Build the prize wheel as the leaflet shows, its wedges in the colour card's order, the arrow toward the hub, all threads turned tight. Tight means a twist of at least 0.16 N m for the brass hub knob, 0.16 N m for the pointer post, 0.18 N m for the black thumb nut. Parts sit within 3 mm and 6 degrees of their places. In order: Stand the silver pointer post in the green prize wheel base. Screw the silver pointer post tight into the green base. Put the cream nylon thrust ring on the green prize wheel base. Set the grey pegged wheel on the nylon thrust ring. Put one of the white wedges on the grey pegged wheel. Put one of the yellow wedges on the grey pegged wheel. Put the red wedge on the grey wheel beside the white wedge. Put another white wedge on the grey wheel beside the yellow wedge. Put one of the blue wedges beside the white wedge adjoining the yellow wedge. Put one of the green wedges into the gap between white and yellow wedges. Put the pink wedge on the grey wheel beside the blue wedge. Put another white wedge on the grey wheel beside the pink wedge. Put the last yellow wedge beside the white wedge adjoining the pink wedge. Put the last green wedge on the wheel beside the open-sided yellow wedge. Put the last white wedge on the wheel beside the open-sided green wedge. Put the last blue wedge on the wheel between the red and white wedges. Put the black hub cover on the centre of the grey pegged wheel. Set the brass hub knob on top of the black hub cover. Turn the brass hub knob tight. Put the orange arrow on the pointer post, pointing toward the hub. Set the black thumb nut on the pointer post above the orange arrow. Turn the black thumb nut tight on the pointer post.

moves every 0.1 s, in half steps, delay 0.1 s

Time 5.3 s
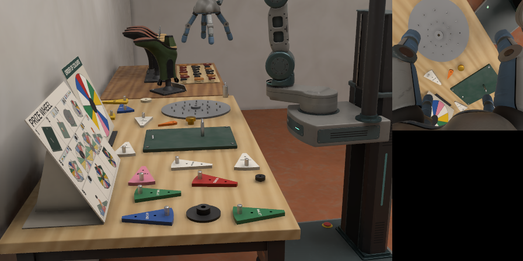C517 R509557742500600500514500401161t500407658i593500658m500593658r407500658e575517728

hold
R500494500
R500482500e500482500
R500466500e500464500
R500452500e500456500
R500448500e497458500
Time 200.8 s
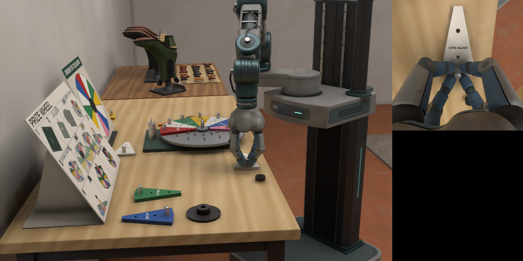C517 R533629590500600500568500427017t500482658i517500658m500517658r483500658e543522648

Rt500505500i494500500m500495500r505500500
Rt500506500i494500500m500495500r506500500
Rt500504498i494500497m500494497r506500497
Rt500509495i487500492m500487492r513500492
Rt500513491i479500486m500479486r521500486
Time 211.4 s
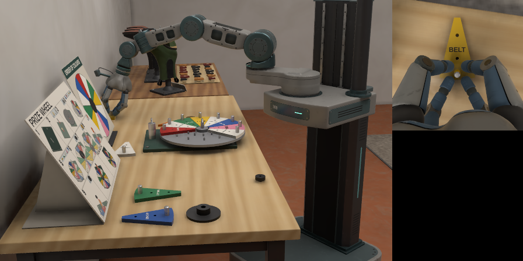C517 R407628741466594494553524581026t500478657i522500658m500522657r478500657e496545730

Rt500504500i495500500m500495500r505500500
hold
Rt500505500i495500500m500495500r505500500
Rt500505500i494500500m500495500r505500500
Rt500505500i495500500m500495500r505500500
Rt500505500i494500500m500495500r505500500
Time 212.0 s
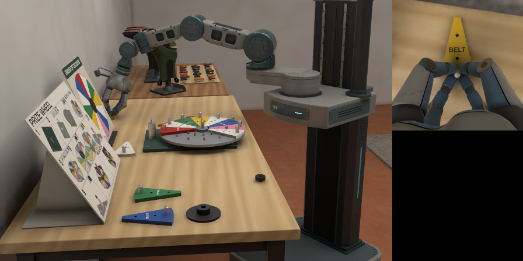C517 R407628741466594494553524581013t500484657i516500658m500516657r484500658e496545730

Rt500501500i499500500m500495500r501500500
Rt500504497i492500495m500493496r508500496
Rt500510494i484500490m500485491r516500491
Rt500514492i478500487m500480487r522500487
R500496500
R501480499i480500488r520500488
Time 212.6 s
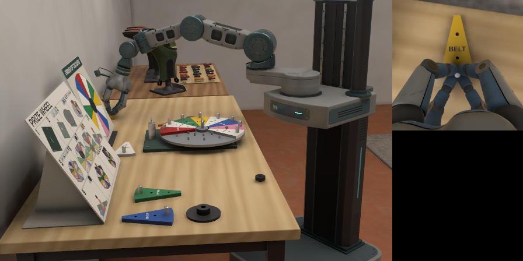C517 R408628741466594494553524581008t500487657i513500657m500513657r486500657e496545730

R504462496
R523452484
R543450470
R569454451
R588460439e570408481
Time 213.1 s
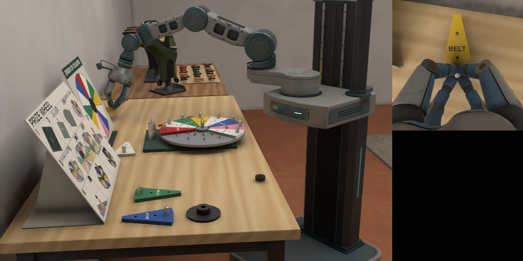C517 R412619738466594494553524581007t500487656i512500657m500513657r487500657e501534729

R598468432e577416477
R604474432500500497500e579426475
R605478428
R604480427
R604480430
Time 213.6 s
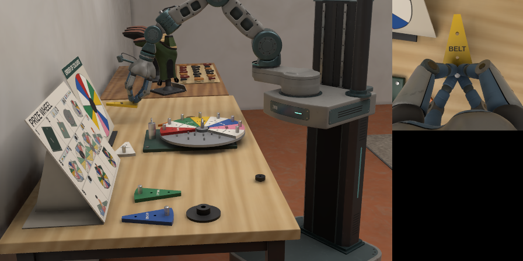C517 R437611720466594494553524582007t500487656i512500657m500513657r487500657e521512722

R603482428
R603482428
R603482428
R603480428
R601480429
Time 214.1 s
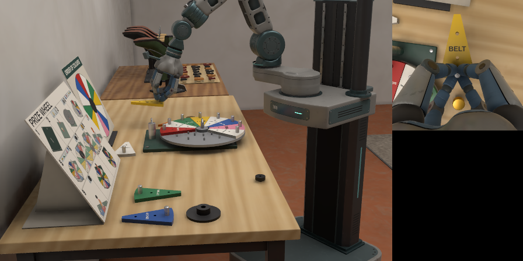C517 R465606701466594494553524581007t500487656i512500657m500513657r487500657e543500716

R590484438
R575486446
R555490459
R541492470
R523496481
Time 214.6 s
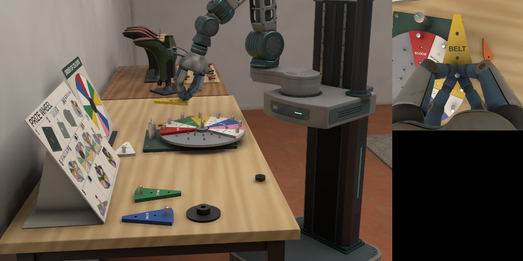C517 R486601686466594494553524581007t500487656i512500657m500513657r487500657e559496716

R513498488
R506498495
R503498497
hold
hold
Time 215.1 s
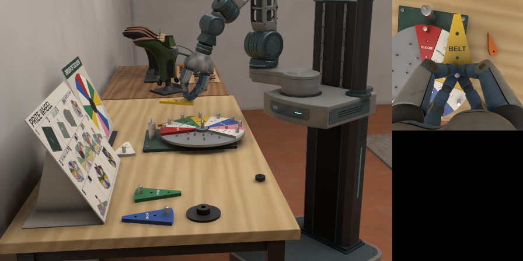C517 R490601683467594494553524581007t500487656i512500657m500513657r487500657e561496716

B500500501
B501500506
Rt500511494i481499489r521499487 B501500516
B502500529
B503500540
B504500549
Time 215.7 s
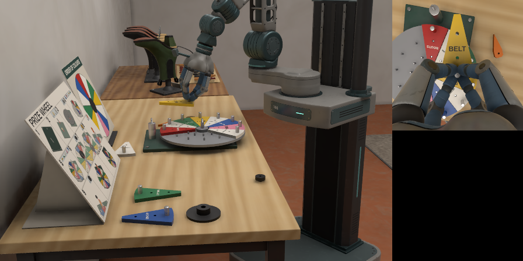C517 R491601678467594493549524584007t500487656i512500657m500513657r487500657e560496714

R500500497 B505500557
B506500564
B506500569
R500500500500498500500 B506500574
B507500577
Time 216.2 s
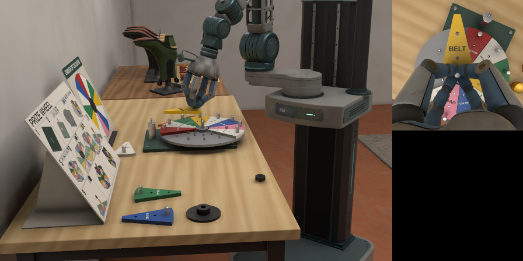C517 R496601650469594485529524593007t500487656i512500657m500513657r487500657e555496702

B507500578
B507500577
B506500574
B506500570
B505500564
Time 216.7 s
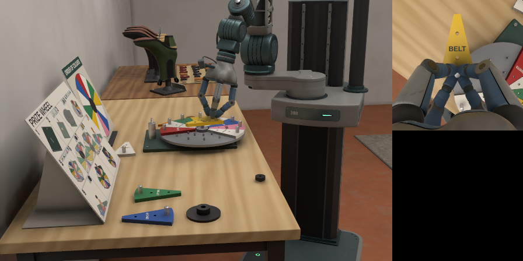C517 R512601619475594477500524597007t500487656i512500657m500513657r487500657e554496685

B505500556
B504500547
B504500537
B503500527
B502500516
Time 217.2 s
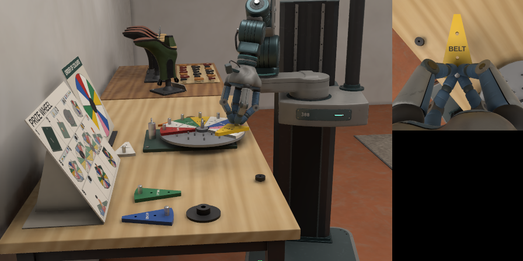C517 R528601600480594473481524595007t500487656i512500657m500513657r487500657e556496673

R499500501500502500500 B500500504
B501500492
B503500481
Ri481499489m500480488r521499487 B505500471
R499500501 B506500461
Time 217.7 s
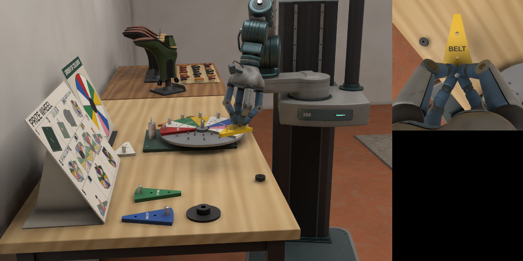C517 R528601599480594473481524595007t500487656i512500657m500513657r487500657e556496672

B507500452
B509500444
B510499438
B511499432
R499498501 B512499428
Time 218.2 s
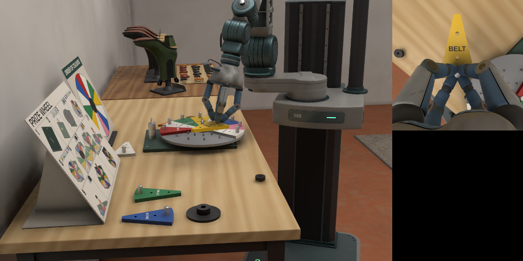C517 R511601610475594477500524597007t500487656i512500657m500513657r487500657e552496677

Ri481499489r521499487 B512499425
Ri481499489r521499487 B512499423
Ri481499489r521499487 B512499423
Ri481499489r521499487 B512499424
R500500500i481499489r521499487 B512499427
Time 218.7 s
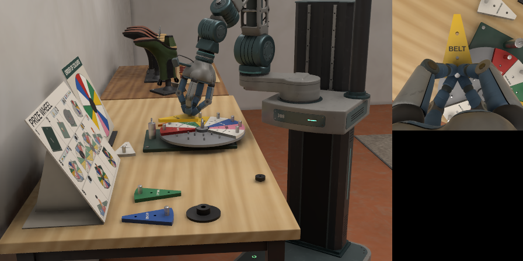C517 R490601633470594485528524593007t500487656i512500657m500513657r487500657e549496684

Ri481499489r521499487 B511499431
Ri481499489m500480487r521499487 B510499438
Ri481499489r521499487 B509499445
Ri481498489r521499487 B508499452
Ri481498489r521499487 B506500461
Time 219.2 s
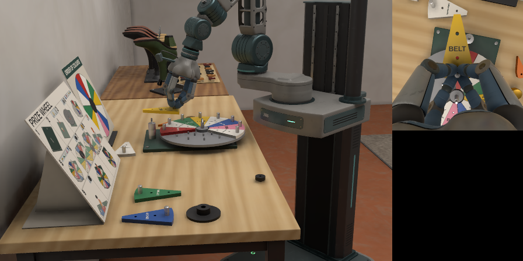C517 R477601657467594493551524583007t500487656i512500657m500513657r487500657e548496692

R501500499i481498489r521498487 B504500471
Ri481498489r521498487 B503500481
R500500497i481498489r521498487 B502500491
Ri481498489r521498487
Ri481498489r521498487
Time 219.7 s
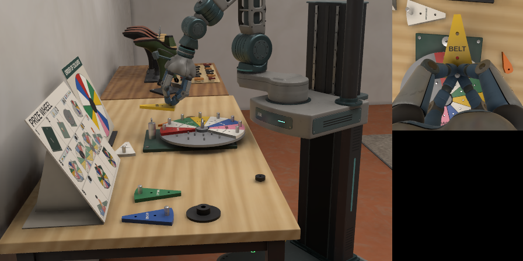C517 R474601666466594497559524578007t500487656i512500657m500513657r487500657e547496694

Ri481498489r521498487
Ri481498489r521498487
Ri481498489r521498487
Ri481498489r521498487
Ri481498489r521498487
Rt500511495i481498489r521498487
Ri481498489r521498487
Ri481498489r521498487
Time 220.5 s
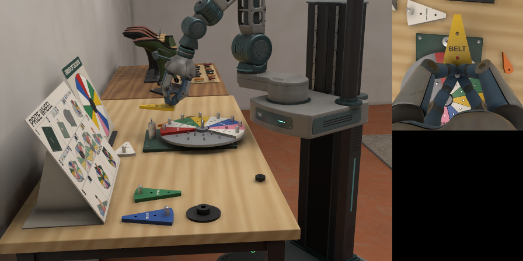C517 R474601666466594497558524578007t500487656i512500657m500513657r487500657e547496694

R503500497500488500500t500511494i481498489r521498487
R514500489500456500500i481498489r521498487
R524500485500428500500i481498489r521498487e516502526
R529498484500416500500i481498489r521498486
R530500483500414500500i481498489r521498486
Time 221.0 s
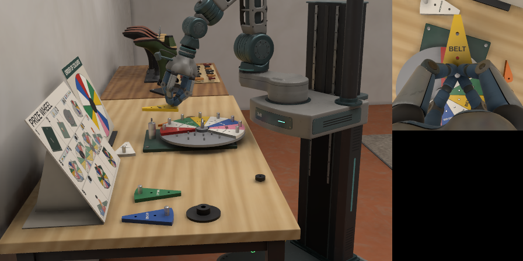C517 R477601664469594488534523591007t500487657i512500657m500513657r487500657e549496697

R525500477497414500500i481498489r521498486
R526500478499414499500i481498489r521498487
R526498481499412499500i481498489r521498487
R525500480500412500500i481498489r521498487
R523500478500414500500i481498489r521498487
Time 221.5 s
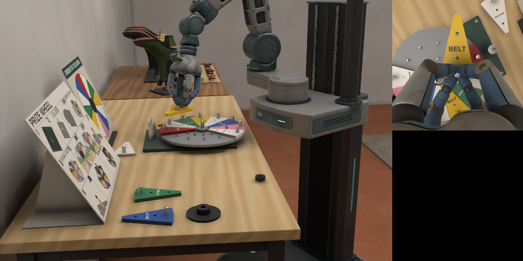C517 R485601658487594469459523588007t500487657i512500657m500513657r487500657e547497699

R526500478499414499500i481498489r521498487
R528500477499414499500i481498489r521498487
R525502477500414500500i481498489r521498487
R526500475500414500500i481498489r521498487
R526500475500414500500i481498489r521498487
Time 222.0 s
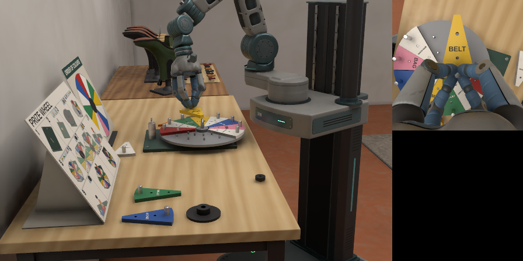C517 R492601652513594469408523532007t500487657i512500657m500513657r487500657e536499695

R528502477500414500500i481498489r521498487
R526502475500414500500i481498489r521498487
R526502475501414499500i481498489r521498487e476516465
R528502474501414499500i481498489r521498487e483512461
R529504475500416500500i481498489r521498487e487510457
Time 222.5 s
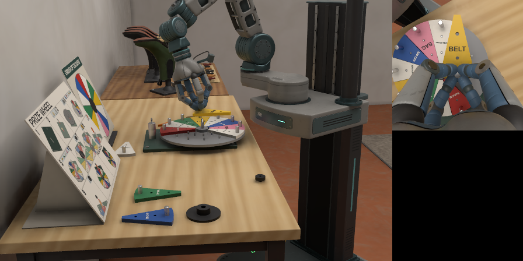C517 R500601646532594488413524457007t500487657i512500657m500513657r487500657e528501687

R529504473500414500500i481498489r521498487
R529504475500414500500i481498489r521498487
R529506475500414500500i481498489r521498487
R529508475500414500500i481498489r521498487
R530508477500414500500i481498489r521498487
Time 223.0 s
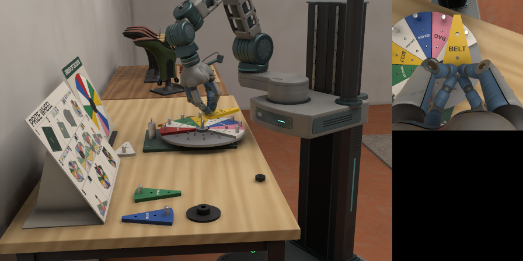C517 R507602640531594514470524408007t500487657i512500657m500513657r487500657e528502676

R530508477500416500500i481498489r521498487
R530512477501416501500i481498489r521498487
R529514478501414501500i481497489r521498487
R527516480500414500500i481497489r521498487
R526520484500414500500i481497489r521498487
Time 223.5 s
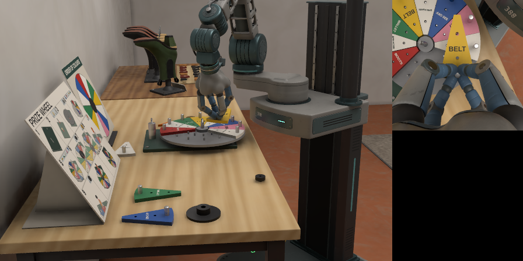C517 R515605635512594532544524413007t500487657i512500657m500513657r487500657e533501666

R523524487500416500500i481497489r521497487
R519528488500418500500i481497489r521497487e524500485
R512526492500426500500i481497489r521497487
R507520499501444501500i481497489r521497487
R503514500500464500500i481497489r521497487
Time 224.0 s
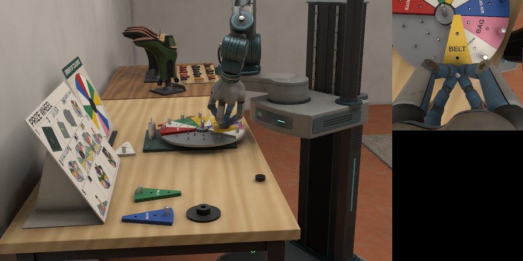C517 R519612631487594531591524467007t500487657i512500657m500513657r487500657e538501661

R501506499500484500500i481497489r521497487
Ri481497489r521497487
Ri481497489r521497487
Ri481497489r521497487
R500500500i481497489r521497487
Ri481497489r521497487
R501500501i481497489r521497487
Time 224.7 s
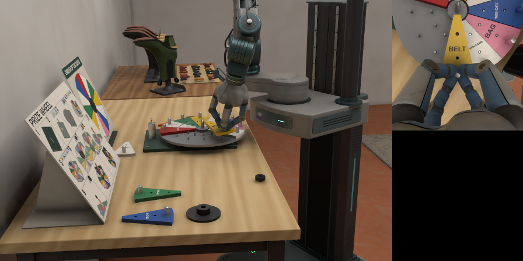C517 R519614631482594529595524482007t500487657i512500657m500513657r487500657e539500660

Ri481497489r521497487
Ri481497489r521497487
Ri481497489r521497487
Ri481497489r521497487
R500500500i481497489r521497487
R499504501497500497500i481497489r521497487
R497508500493500496500i481497489r521497487
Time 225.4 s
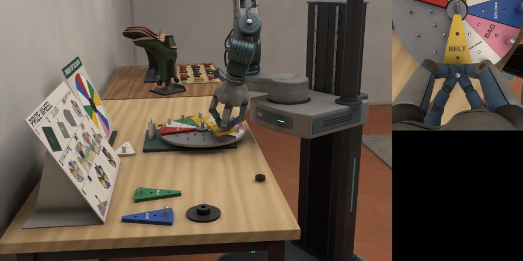C517 R520614631482594529595524482007t500487657i512500657m500513657r487500657e539500660

R497508500492500494500i481497489r521497487
R497508500493500493500i481497489r521497487
R499506501495500494500i481497489r521497487
Ri481497489r521497487
Ri481497489r521497487
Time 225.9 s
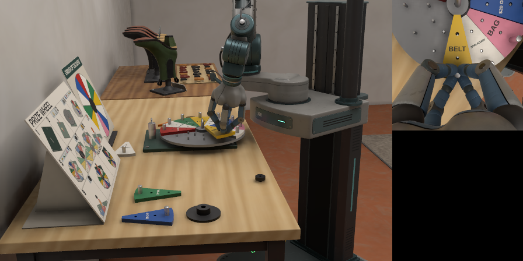C517 R519616631487596523596518481007t500487657i512500657m500513657r487500657e538500663

Ri481497489r521497487
Ri481497489r521497487
R500502500i481497489r521497487
Ri481497489r521497487
R500506500i481497489r521497487
R500508500i481497489r521497487
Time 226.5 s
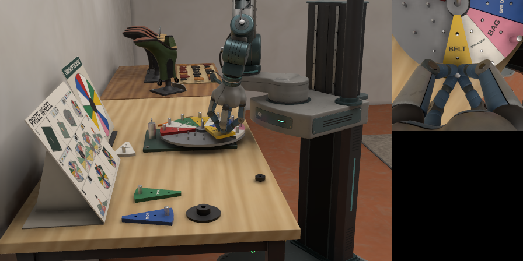C517 R519616631487596523596518481007t500487657i512500657m500513657r487500657e538500663

R500508500i481497489r521497487
R499508499i481497489r521497487
R500508500i481497489r521497487
R500508500i481497489r521497487
R500508500i481497489r521497487
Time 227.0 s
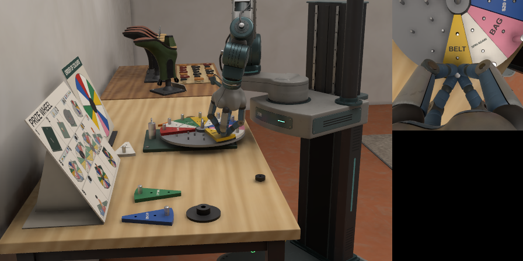C517 R519619631487596523596518481007t500487657i512500657m500513657r487500657e538501661

R500508500i481497489r521497487
R500506500i481497489r521497488
Ri481497489r521497487
Ri481497489r521497487
Ri481497489r521497487
Rt500509495i484497491m500483490r518497490
Rt500504498i493499497m500493496r508499496
Rt500499500i501500500m500501500r499500500
Rt500497500i503500500m500503500r497500500
Rt500495500i505500500m500504500r496500500
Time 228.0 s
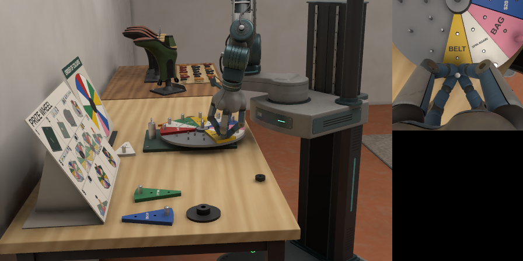C517 R519620631487596523596518481010t500486657i514500657m500515657r485500657e538501660

Rt500493500i508500500m500507500r493500500
hold
hold
Rt500499501
R500484500
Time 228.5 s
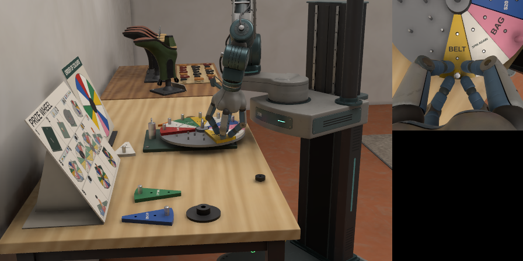C517 R519620631487596523596518481024t500478657i522500657m500521657r479500657e538501660

R499466499500502500500
R493450493499512501500
R484442483496526504500
R464454462491540505500
R444474440488550508500
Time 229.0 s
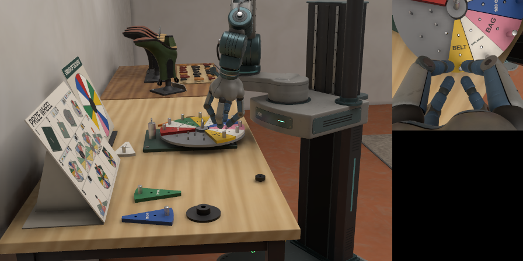C517 R517609628488597522593519468025t500478658i522500658m500522657r478500657e538499666

R429492419488556508500
R425498406487562510500e462532431
R425500400486566508500e458540429
R427500399486566508500
R428502395486566508500
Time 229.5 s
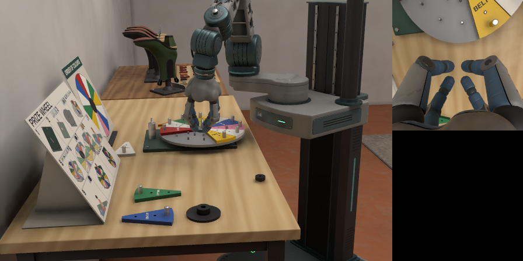C517 R498607606492598517560518422025t500478658i522500658m500522657r478500657e529505653

R430502393486566508500
R430502393486568505500
R432502393487568504500
R431502392487566504500
R432504393487566504500
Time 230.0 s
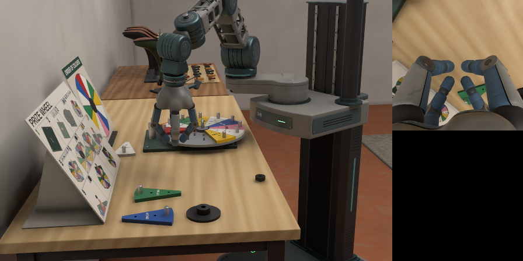C517 R479607578496599510502510401025t500478658i522500658m500522657r478500657e516516632

R431510395489568502500e453568418
R432516396490568501500
R441528405490562501500
R451538419492554500500
R466542447492542500500
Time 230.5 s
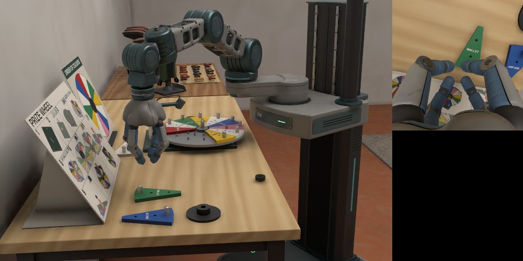C517 R462612551499600504446503416025t500478658i522500658m500522657r478500657e504533609

R481542471494530500500
R492528488496518501500
hold
hold
hold
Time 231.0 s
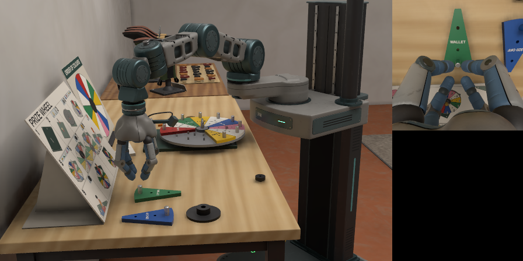C517 R458619545500600501430501428025t500478658i522500658m500522657r478500657e500542603

R500516500
R500532500
R501542501499500499500
R501540501
R500530500
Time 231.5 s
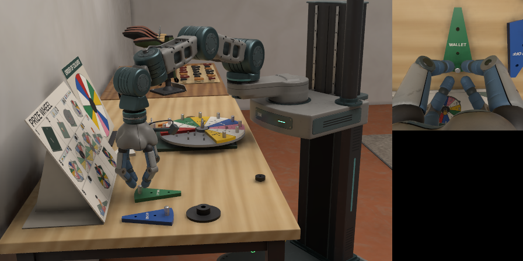C517 R459625546500600500431500428025t500478658i522500658m500522657r478500657e500544603

R501520499
hold
R500502500
hold
hold
Rt500506500i495500500m500496500r504500500
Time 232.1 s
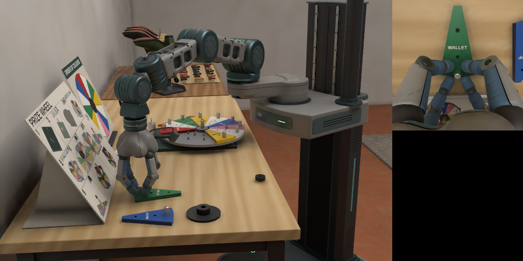C517 R459629545500600500430500428025t500478658i522500658m500522657r478500657e499546602

hold
Rt500506500i495500500m500496500r504500500
Rt500506500i495500500m500496500r504500500
Rt500506500i495500500m500496500r504500500
Rt500506500i495500500m500496500r504500500
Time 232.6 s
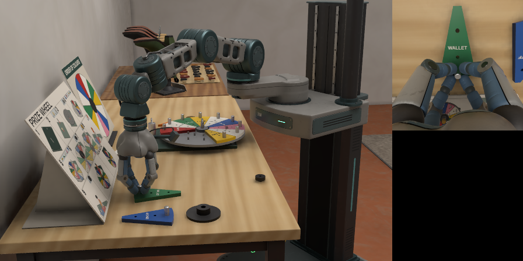C517 R459629545500600500430500428012t500486658i516500658m500517657r483500657e499546602

Rt500501499i495500500m500501500r505500500
Rt500500499i499500500r505500500
Rt500505498i495500498m500495498r503500499
Rt500511496i488500493m500486494r510500494
Rt500515493i480500488m500480490r517500489
hold
R499490501500498500500m500481489
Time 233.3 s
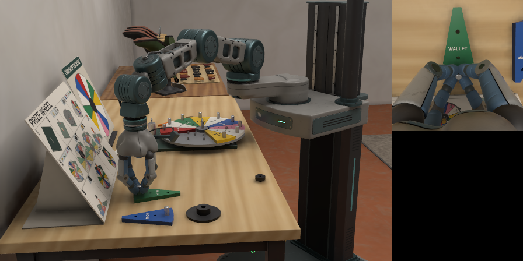C517 R459629545500600500430500428007t500490658i513500658m500516657r487500657e499546602

R500470503500496500500m500480489e500492506
R509458516500488500500i481500489r517500490
R522454537500474500500
R535460566500458500500t500514491i479500487m500478487r519500488
R548470592500448500500
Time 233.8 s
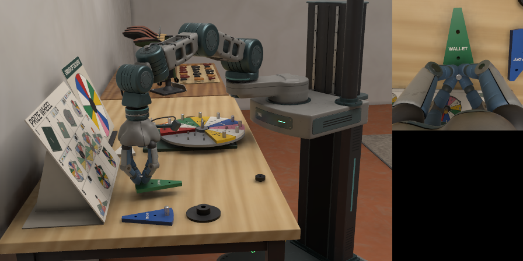C517 R461622549500600500438500421007t500490658i512500657m500516657r487500657e500540607

R556480606500440500500t500514492m500478488r518500489
R560486614501438499500
R562490615501436499500e541444599
R562494615501436499500e544450596
R563494616501436499500e547452596
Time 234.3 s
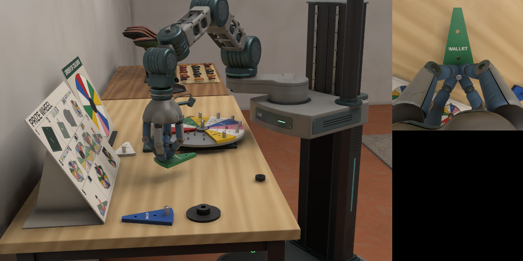C517 R475617576499600499487499401006t500491657i512500657m500516657r487500657e510522633

R562496615503438497500
R562496615503438497500
R560496614501438499500
R556494606501440499500
R551494595501448499500
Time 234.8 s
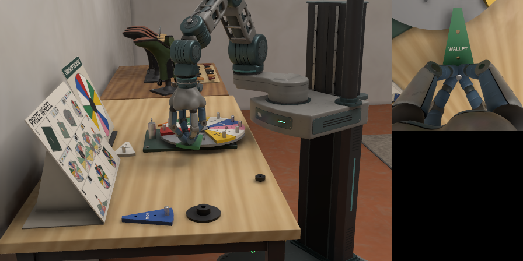C517 R492615607499600499543500410006t500491657i512500657m500516657r487500657e524510658

R540498575501458499500
R529498555501470499500
R519498537501480499500
R512500522501488499500
R505500511501494499500m501478487
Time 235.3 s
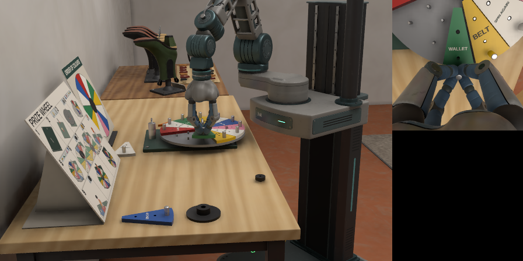C517 R502614625500600499572500431006t500491657i512500657m500516657r487500657e533503671

hold
hold
hold
R500500500
R499504501501502501500
R497508503501504501500
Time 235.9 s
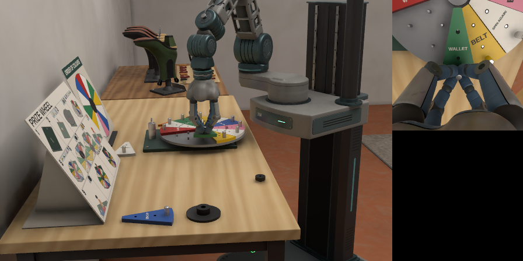C517 R502615626500600500574500432006t500490657i512500657m500516657r487500657e533503672

R496510501
R497510500
R500510500t500513493m501477487
R500510500
R500510500
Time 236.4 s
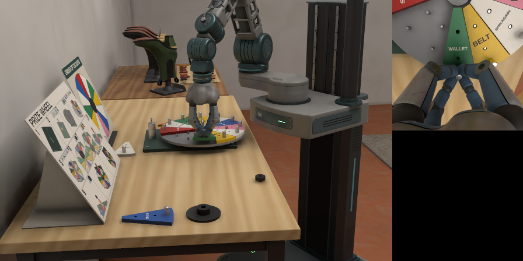C517 R502617627500600500573500431006t500490657i512500657m500516657r487500657e532504671

R500510500
R500510500
R500510500m501477486
R500510500e500506497
Rm501477486e501506499
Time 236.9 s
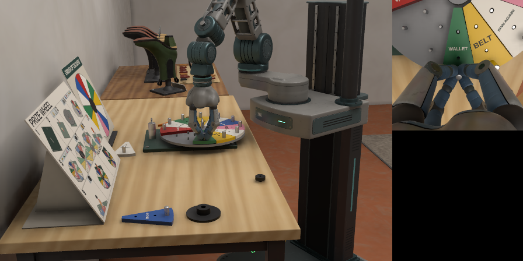C517 R502620627500600501573500431006t500490657i512500657m500516657r487500657e531504669

Rm501477486
Rm501477487
Rm501477487
Rt500511494i483500490m501481489r515500491
Rt500504498i493500497m500493497r506500497
Rt500499500i501500500m500501500r499500500
Rt500497500i503500500m500503500r497500500
Rt500495500i505500500m500505500r495500500
Rt500488499i509500499m500509499r490500499
Rt500490500m500508500r492500501
